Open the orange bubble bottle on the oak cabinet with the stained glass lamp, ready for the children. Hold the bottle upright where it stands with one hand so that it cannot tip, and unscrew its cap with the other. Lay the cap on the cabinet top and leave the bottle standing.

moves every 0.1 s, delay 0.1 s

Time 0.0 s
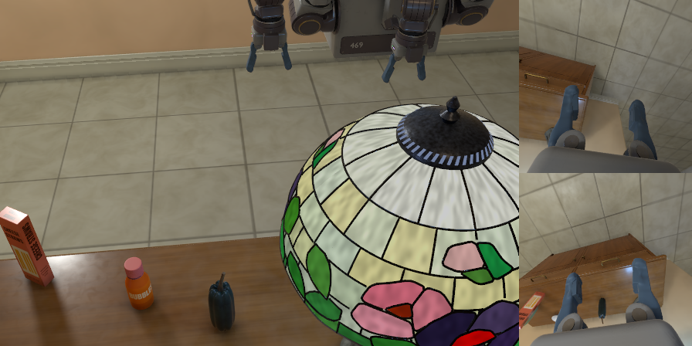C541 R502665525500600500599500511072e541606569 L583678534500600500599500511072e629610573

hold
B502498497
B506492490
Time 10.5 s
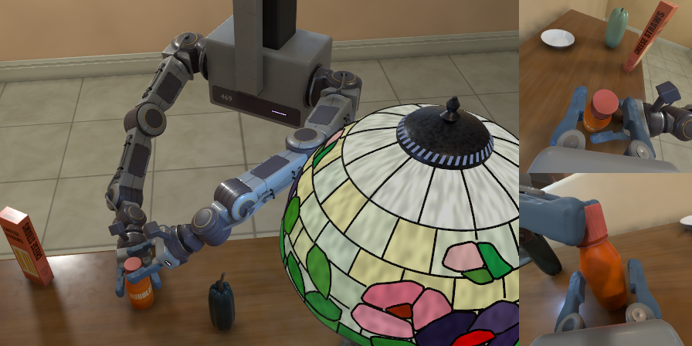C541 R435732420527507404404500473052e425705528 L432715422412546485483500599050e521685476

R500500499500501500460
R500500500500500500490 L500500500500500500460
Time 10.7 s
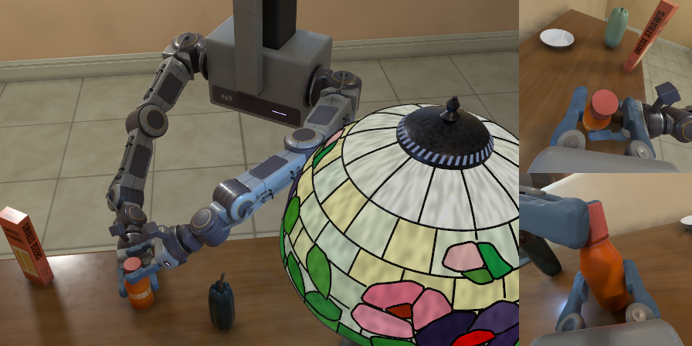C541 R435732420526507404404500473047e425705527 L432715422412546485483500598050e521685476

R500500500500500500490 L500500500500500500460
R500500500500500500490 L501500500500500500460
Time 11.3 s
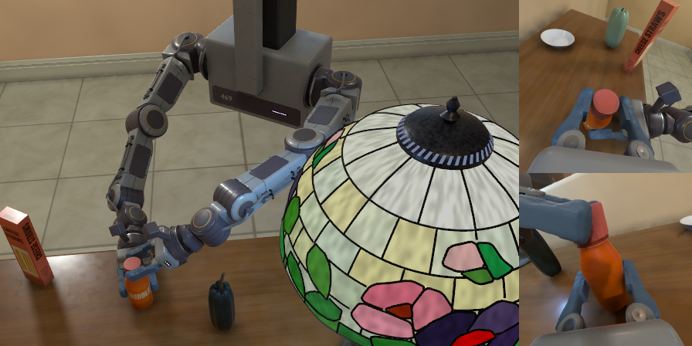C541 R435732420526507404404500474045e425705527 L432715422412546485483500599033e521685476

hold
hold
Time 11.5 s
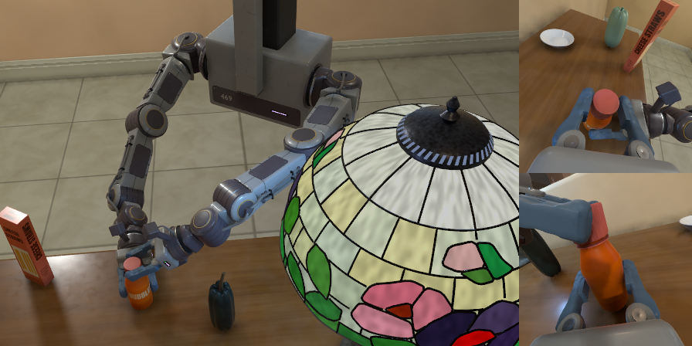C541 R435732420526507404403500474045e425705527 L432715422412546485483500599033e521685476

hold
hold
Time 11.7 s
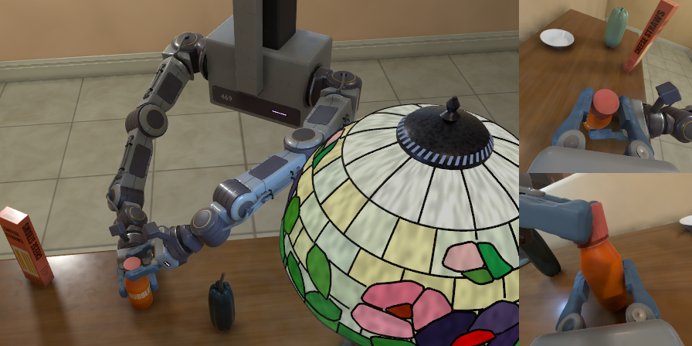C541 R435732420526507404403500474045e425705527 L432715422412546485483500599032e521685476

hold
L500500500500496500500
L500500500500492500500
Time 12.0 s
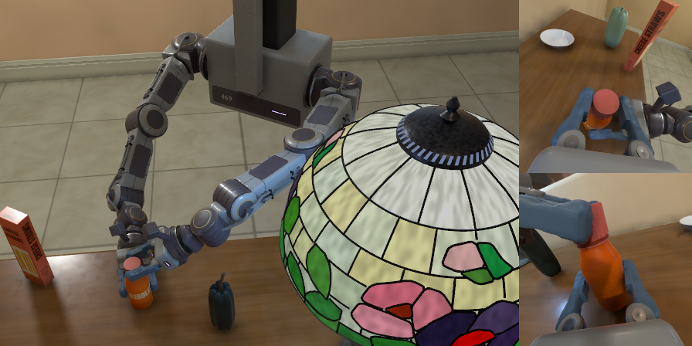C541 R435732420526507404404500474045e425705527 L432715422413546484482500598032e522685476

L500500499500486500500
L500500499500482500500
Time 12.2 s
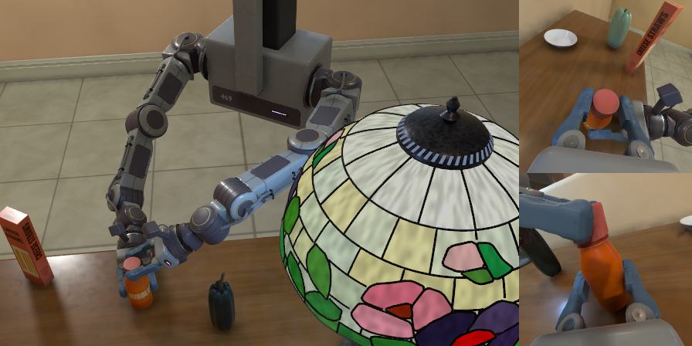C541 R435732420527507404404500473045e425705528 L432715422414546478475500597032e524685475

L501500498500479500500
L501500498500479500500
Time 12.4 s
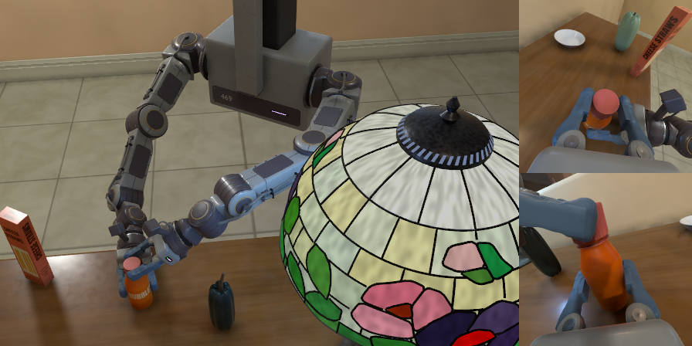C541 R435732420527506404404500473045e425705528 L432715421417546468464500593032e527686474

L501500498499479500500
L501500498499479500500
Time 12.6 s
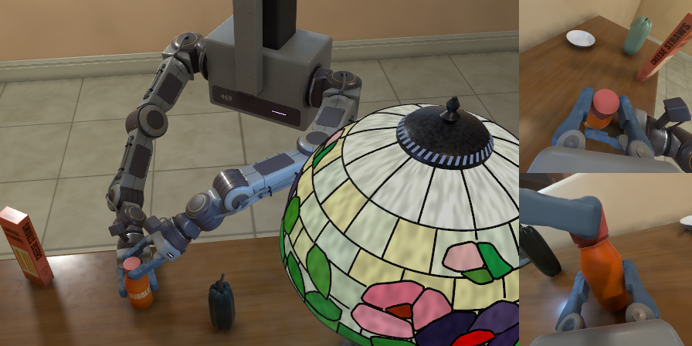C541 R435732420527506404404500473045e425705528 L432715421422546458452500588032e528686474

L501500498499478500500
L501500498499478500500
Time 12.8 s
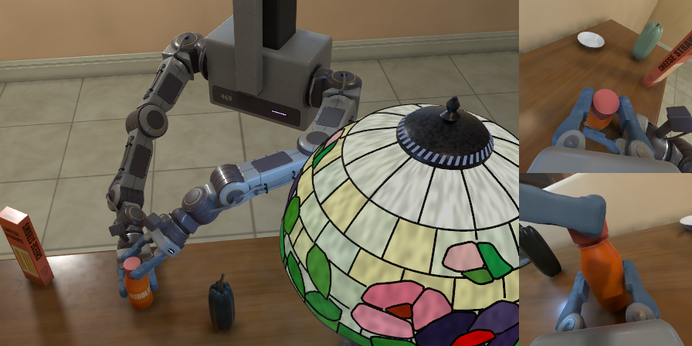C541 R435732420526506404404500474045e425705528 L432715421428546448441500581032e527685474

L501500498499479500500
L501500499499479500500
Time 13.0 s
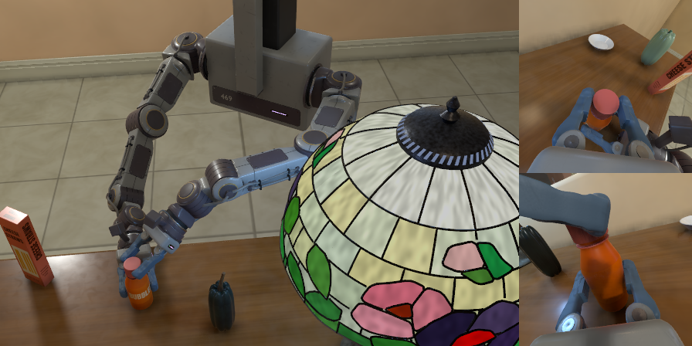C541 R435732420526506404404500474045e425705527 L433715421434546441433500575032e526685474

L502500498500479500500
L501500498500479500500
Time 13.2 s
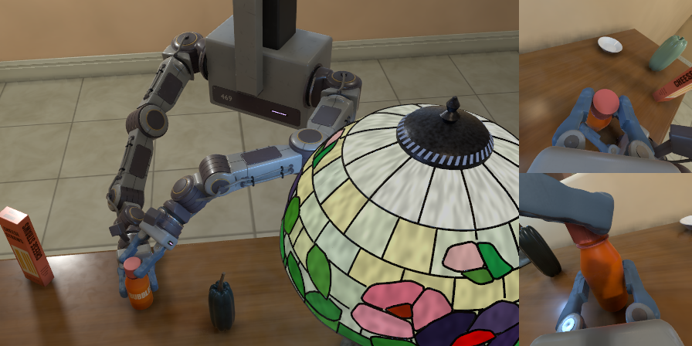C541 R435732420526506404404500474045e425705527 L433715420441546433425500566032e523685475

L501500498500479500500
L501500499499479500500
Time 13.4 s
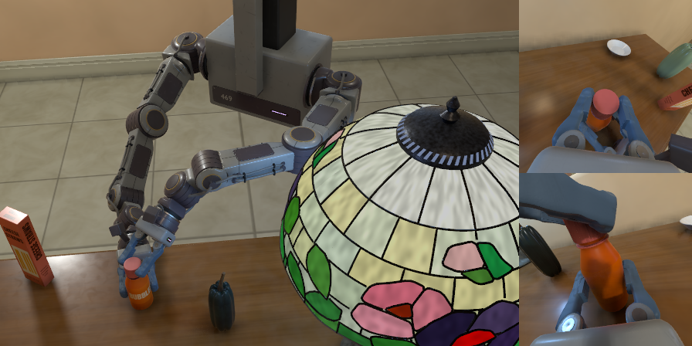C541 R435732420526507404404500474045e425705527 L433715420453546425415499553032e517685478

L502500499499481499500
L502500500499485499512
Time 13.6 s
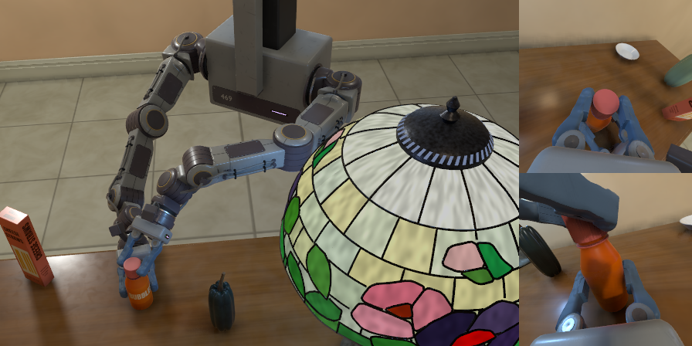C541 R435732420526507404404500474045e425705527 L433715420460546421411499545032e514685479

hold
L501500500499499500500
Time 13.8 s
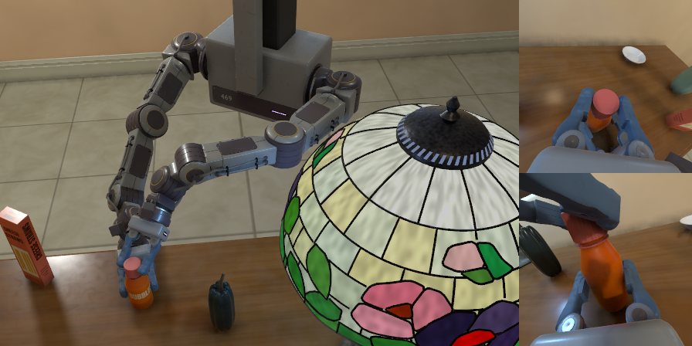C541 R435732420527506404404500473045e425705527 L433715420468546417407500536033e509686483

L500500500500506500500
L499500500500511500500
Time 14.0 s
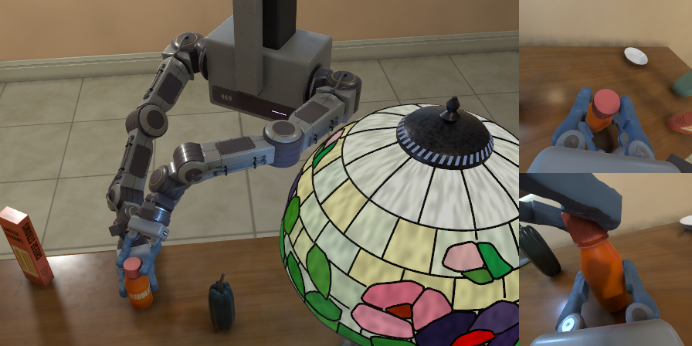C541 R435732420526507404404500474045e425705527 L434715420466545417407500538044e510686482

L498500501500517499500
L498500501500521500500
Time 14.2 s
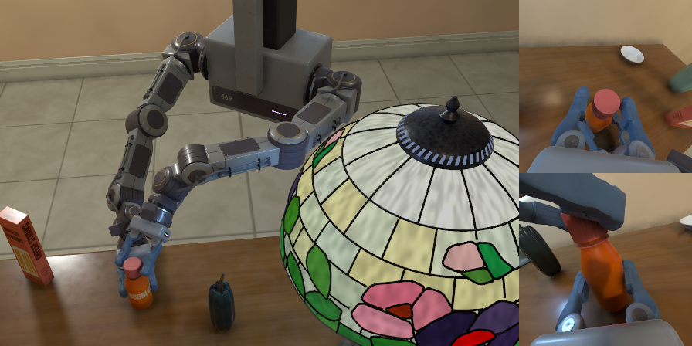C541 R435732420526507404404500473045e425705527 L433715420462545420410500543044e511686481

L498500501500524500500
L499500501500525500500
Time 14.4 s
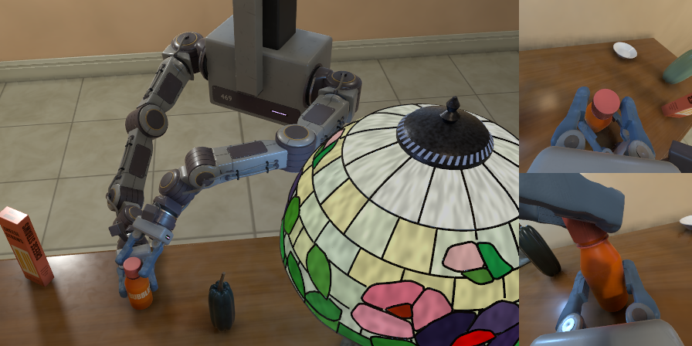C541 R435732420526507404404500474045e425705527 L433715420449546427418500557044e518685477

L499499502500525500500
L499499502500525500500
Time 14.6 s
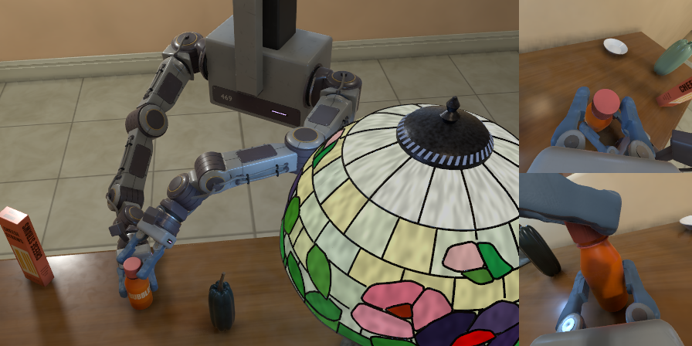C541 R435732420526507404404500474045e425705527 L433715420440546435427500568044e523685475

L498499502500525501500
L499500502500525501500
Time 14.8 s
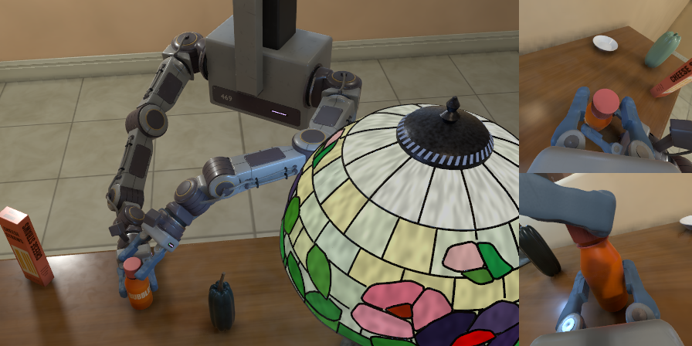C541 R435732420526507404404500474045e425705527 L433715421431546444437500578044e526685474

L499500502500525500500
L500500502500525500500
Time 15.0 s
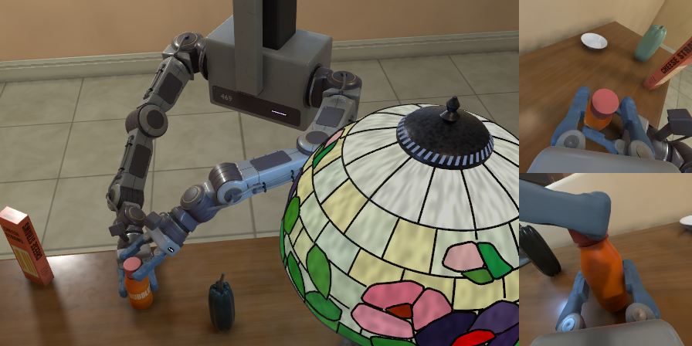C541 R435732420526507404404500474045e425705527 L432715421423546455449500586044e528685474

L499499502500525500500
L499500502501524500482
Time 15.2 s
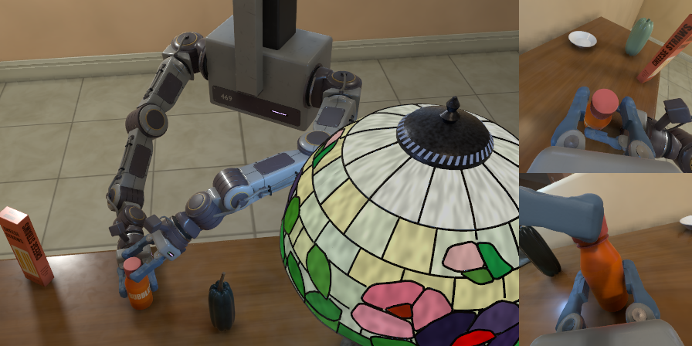C541 R435732420526507404404500474045e425705527 L432715421419546464459500591044e528685474

L499500501500520500500
L500500502500515501500
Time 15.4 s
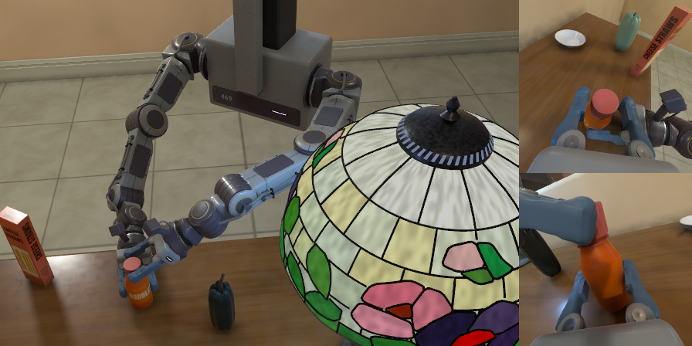C541 R435732420526507404404500474045e425705527 L432715421414546478475500597042e524685475

hold
L500500501500502500500
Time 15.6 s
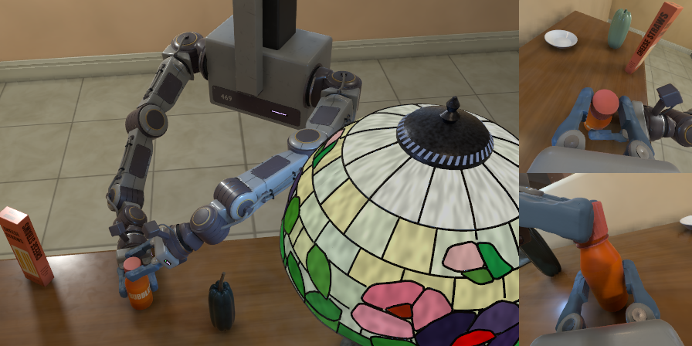C541 R435732420527507404404500473045e425705527 L432715422412545483482500598033e523685476

L500500500500495500500
L500500500501489500500
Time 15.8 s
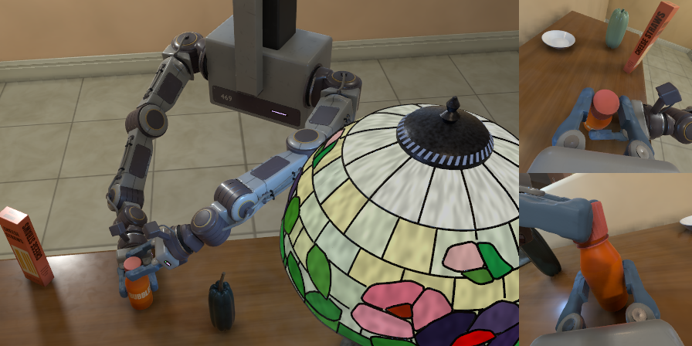C541 R435732420527507404404500473045e425705527 L432715422413545482481501598033e523685475

L501500499501483500492
L501500499501479500500
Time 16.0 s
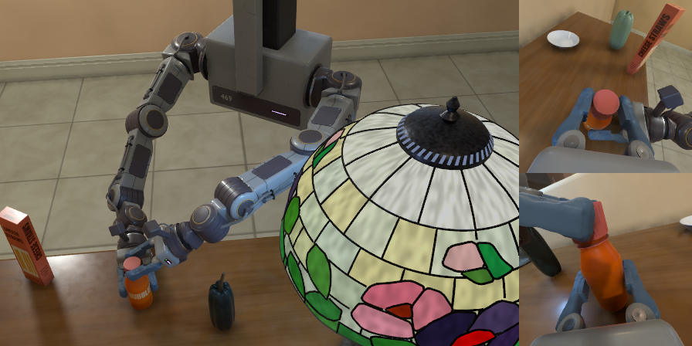C541 R435732420527507404404500473045e425705528 L432715421414545475472500596033e526686474

L501500499500477500500
L501500499500476500500e504504499
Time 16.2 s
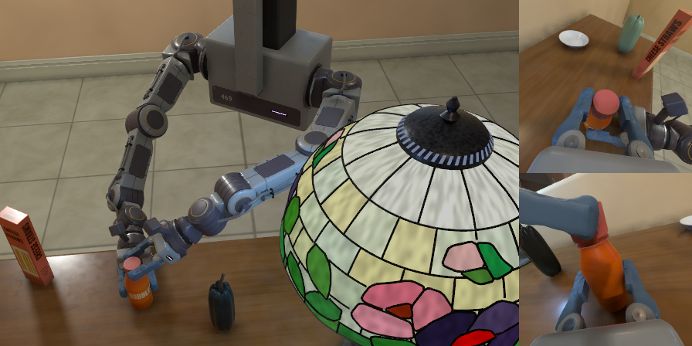C541 R435732420527506404404500473045e425705528 L432715421418545466462500593033e527686474

L502500499500476500500
L502500499500476500500
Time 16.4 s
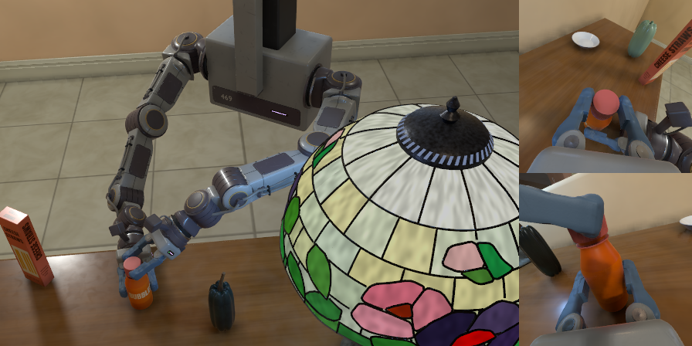C541 R435732420526506404404500474045e425705528 L432715421423545455449500586033e528686474

L502500499500476500500
L501500499500476500500
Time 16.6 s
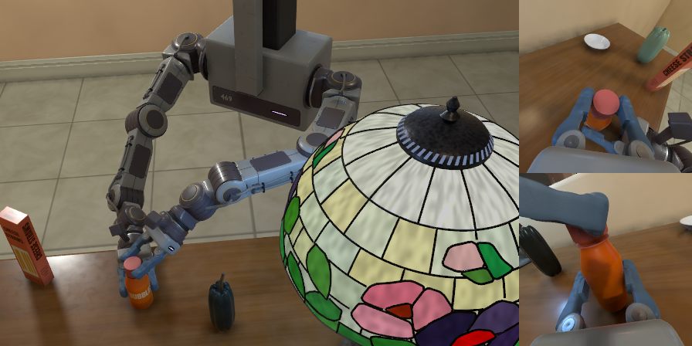C541 R435732420526506404404500473045e425705528 L433715421433545442435500576033e526686474

L501500499500476500500
L502500499500476500500
